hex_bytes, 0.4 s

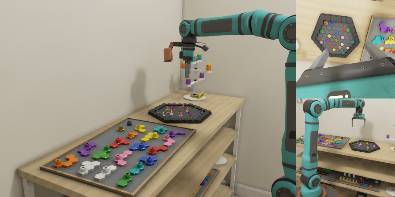R 204 264 1462, 0 100 0, -19 0 -98, 110. Camera 511, 0 26 97, 100 0 0

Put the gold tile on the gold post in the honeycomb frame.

77E86B8547FC806800756
